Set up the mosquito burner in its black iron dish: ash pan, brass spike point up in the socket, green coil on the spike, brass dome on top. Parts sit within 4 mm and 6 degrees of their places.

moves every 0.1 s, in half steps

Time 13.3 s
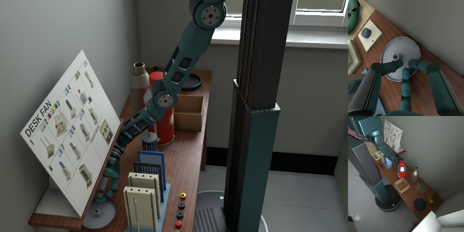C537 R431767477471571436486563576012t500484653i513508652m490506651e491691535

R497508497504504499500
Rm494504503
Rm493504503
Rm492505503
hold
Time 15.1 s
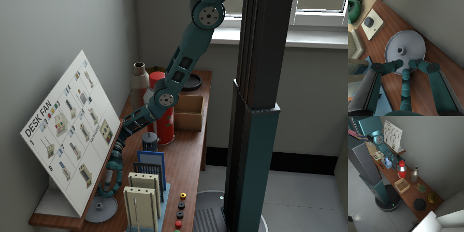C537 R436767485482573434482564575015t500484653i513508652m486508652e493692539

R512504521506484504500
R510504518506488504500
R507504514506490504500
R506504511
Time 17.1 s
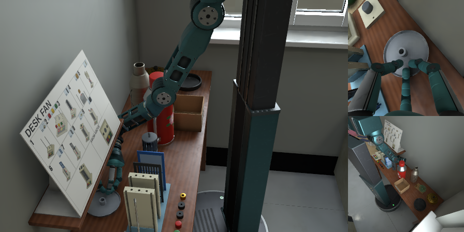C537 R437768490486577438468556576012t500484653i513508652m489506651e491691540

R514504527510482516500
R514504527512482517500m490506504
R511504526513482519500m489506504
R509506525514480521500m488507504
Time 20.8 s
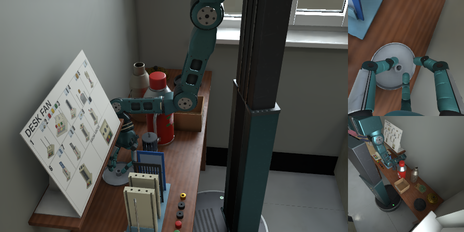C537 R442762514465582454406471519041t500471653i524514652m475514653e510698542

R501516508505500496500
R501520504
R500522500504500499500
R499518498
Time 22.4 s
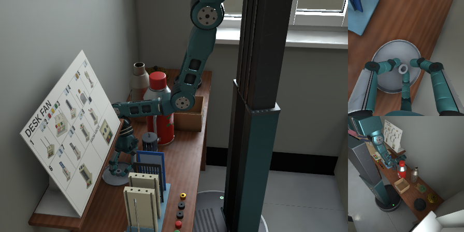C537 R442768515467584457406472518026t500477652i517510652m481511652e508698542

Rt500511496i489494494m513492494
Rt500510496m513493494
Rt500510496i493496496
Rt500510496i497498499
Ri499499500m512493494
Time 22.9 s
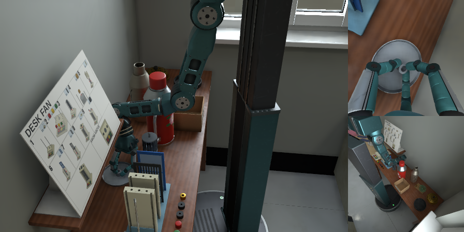C537 R442768514467584457406472518016t500479652i507504647m483510651e508698542

hold
R500498500
R501490502
R499482504499502498500
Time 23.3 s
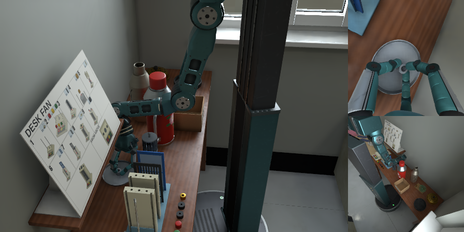C537 R442767515467584457406472518016t500479652i507504647m483510651e508698542

R499482509503508497500
R498488518508512497500
R499488528511518496500
R501484538513526495500
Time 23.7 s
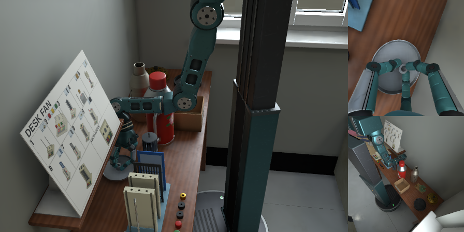C537 R442764520465587466407474527016t500479652i507504647m483510651e510698542

R501482544516530497500m512492494
R503482545516532497500m512492494
R505484545516534497500t500510496m512492494
R504484543516534498500m511492494
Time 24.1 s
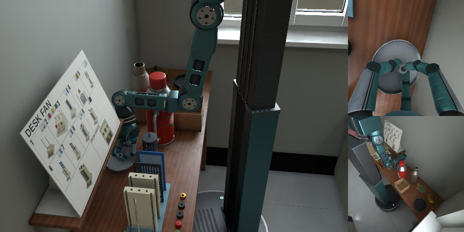C537 R443760530462591486416472546015t500479652i507504647m483510652e515699542

R504484543517532500500m511491494
R504484543518532502500m511491494
R506484542516534503500m511491494
R506482540516534503500m511491494
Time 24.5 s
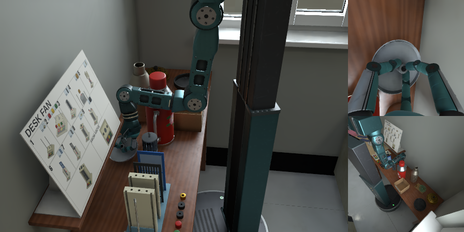C537 R444756540460591507430464562015t500479652i507504647m483510652e520700542

R506480542516532503500m511491494
R504478541515532505500m511491494
R503476544515534507500m511491494
R503472544513534508500m511491494
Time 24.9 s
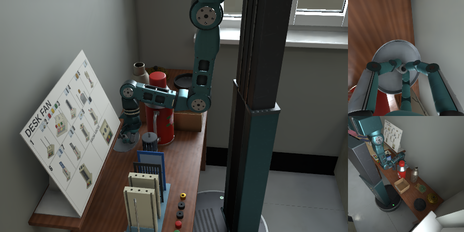C537 R445751550460588528449454572015t500479652i507504647m483510652e523700542

R500468542512534509500m511490494
R500464542510534509500m511490494
R499458540508534510500i500499501m511490494
R497454535507534513500m511490494
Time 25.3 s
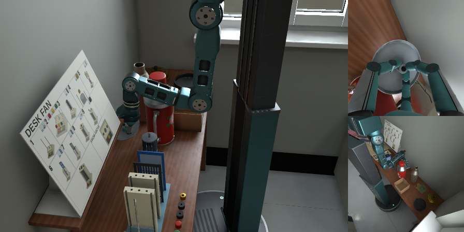C537 R445743560463582543473446580015t500479652i507504647m483510652e525700542

R497448527505534515500m511490493
R497440520503534516500i500499500m510490494
R498432511502532518500m510490493
R499428504498530520500m510490493
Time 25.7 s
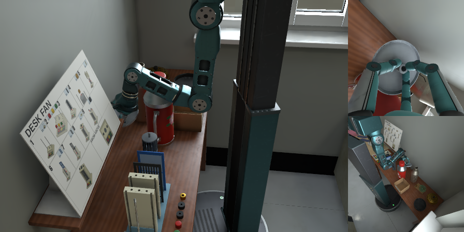C537 R444729564465577553500443582015t500479652i507504648m484509651e525700542

R503426501498530520500m510490494
R502422506499530522500i500499500m510490494
R505422520501530521500i501499500m510490494
R508426535505532520500i501499500m510489494
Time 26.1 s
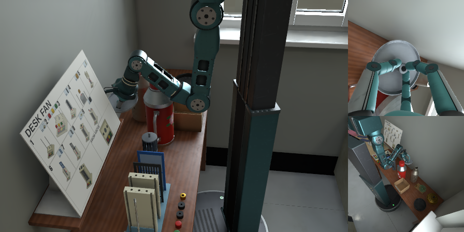C537 R445712567467572561528446579015t500479652i507504648m484510651e522700542

R512434557509532518500i501499500m510489494
R514442578512530515500i501499500m510489494
R512446589514526514500i501499500m510489494
R512450593514524514500i501499500m510489494
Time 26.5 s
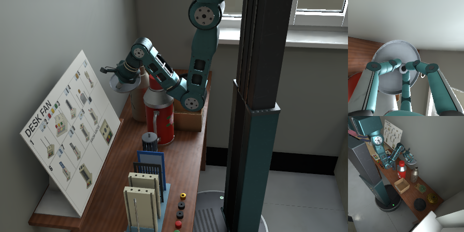C537 R448699584473563573550445566015t500479652i507504647m483510651e518699543

R512452593514524514500t499511496i501499500m510489494
R512454593514522514500t499511495i501499500m510489494
R513454593512520517500i501499500m510489493
R518456593510518518500i501499500m510489493
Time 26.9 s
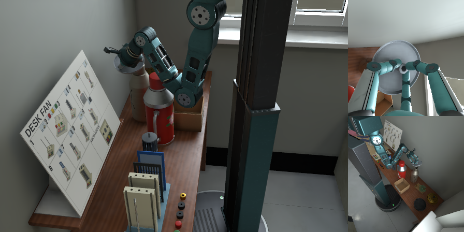C537 R451689605479553582567447552015t500480652i507504647m483510652e514699548

R529462596507516519500t499510496i501499500m510489494
R541472594500512517500i501499500m510489494
R555486589495510515500m510489494
R565504583489508512500t499510495m510489493
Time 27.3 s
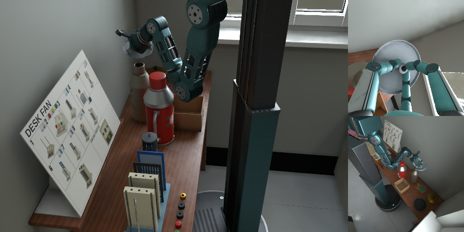C537 R461684626480553583577456547016t500479652i507504647m483510651e514698555

R570518579484506508500i498499499m511489493
R571528575482504504500i499500500m510489494
R569538571484504502500m510489494
R568546572482504498500m510489494
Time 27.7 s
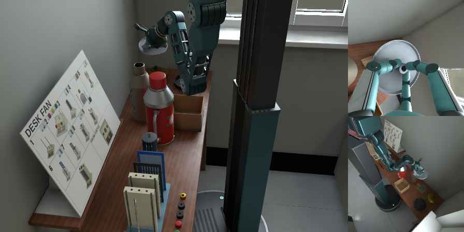C537 R476691642480562576580465549015t500479652i507504647m483510651e518696563

R563550571482504496500m510489494
R559552571483504495500m510489494
R557556571485504493500m510489494
R556556569485504493500m510488494
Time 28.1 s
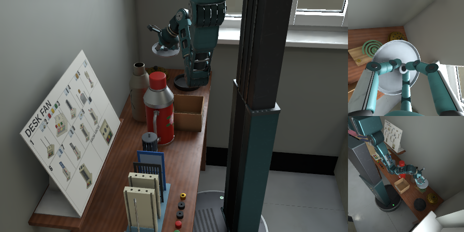C537 R489704658485572567579468552015t500479652i507504647m483510652e522694573

R558556569485504495500m510488494
R558558569487504494500m510488494
R560558568487504494500m510488494
R559556566488502496500m510488493
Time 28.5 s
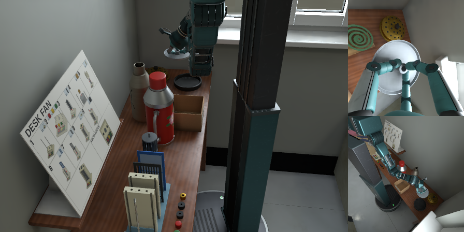C537 R503717673489579560580471553015t500479652i507504647m483510652e525689584

R556554563490502497500m510488493
R552552558490504497500m510488493
R542542547490504497500t499510496m510489494
R531530534m509489494
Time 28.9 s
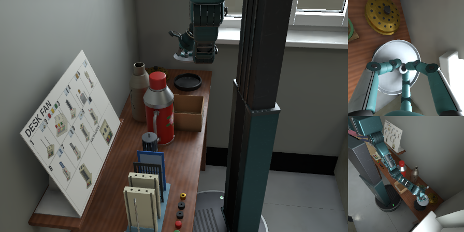C537 R513727684492584554580473553015t500479652i507504647m483510652e529680596

R516516516497500499500m509489494
R505504502m510488494
Rm510488494
Rm510488494
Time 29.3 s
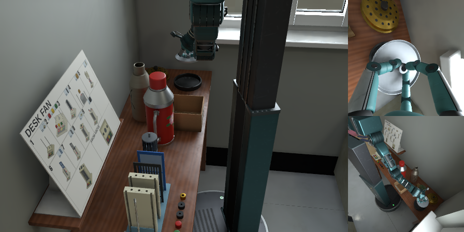C537 R514728686492584554580473554015t500479652i507504647m483510652e530678598

Rm510488493
R500500500m510488493
R500504500m510488493
R500514500m509489494e500516500
R500528500m509489494e500532500
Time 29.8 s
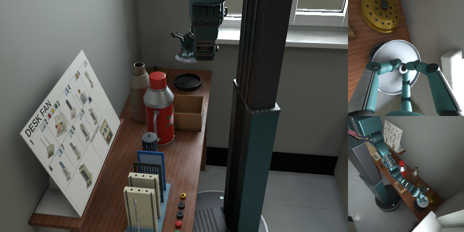C537 R514730686492584554580473554015t500479652i507504647m484509652e530679598

R500542500m510488494e500542500
R500550500m510488494e500544500
R500552500m509488494e499544498
R500544500m510488493e499542498
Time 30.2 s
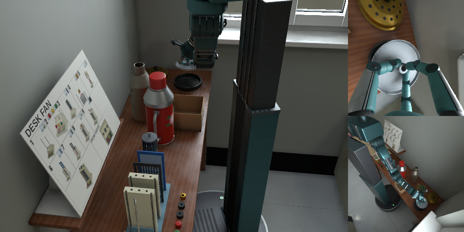C537 R514741686492584554580473554015t500479652i507504647m483510652e530689598

R499540498m510488493e500542500
R499540498m510488493e500542500
R500540500m509489494e500542500
R500540500m509489494e500542500
